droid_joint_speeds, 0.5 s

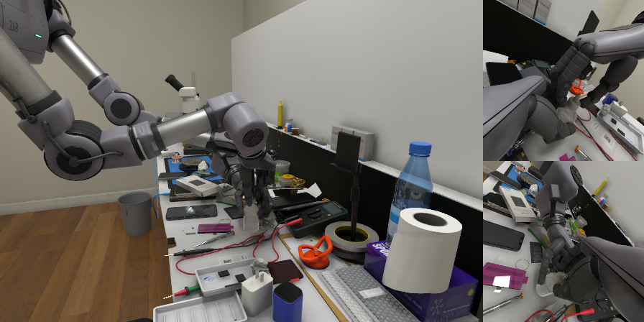R joints 19 -11 88 19 -85 -53, 536 -106 91, 0 0 -100, 55 83 0, 28, tips 15 26 124, 22 68 125, 5 68 125, -11 40 65, -27 38 59. L joints 31 -14 43 59 -60 -24, 535 -105 48, -36 -79 -50, -91 42 -1, 31, tips 17 -24 124, 22 -69 125, 5 -70 124, -12 -43 56, -28 -40 51. Torso joints 493. Base. Camera 319 -733 378, 28 92 -28, 96 -29 -1

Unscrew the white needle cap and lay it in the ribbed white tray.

[0.00, -0.01, 0.00, -0.01, 0.00, 0.00, 0.81, 0.000, 0.008, 0.000, 0.000, -0.013, 0.000, 0.000, -0.012, 0.000, 0.000, 0.000, 0.000, 0.000, 0.000, 0.000, 0.00, 0.00, 0.00, 0.00, 0.00, 0.00, 0.83, 0.000, 0.000, 0.000, 0.000, 0.000, 0.000, 0.000, 0.000, 0.000, 0.000, 0.000, 0.000, 0.000, 0.000, 0.000, 0.000, 0.000, 0.000, 0.000]
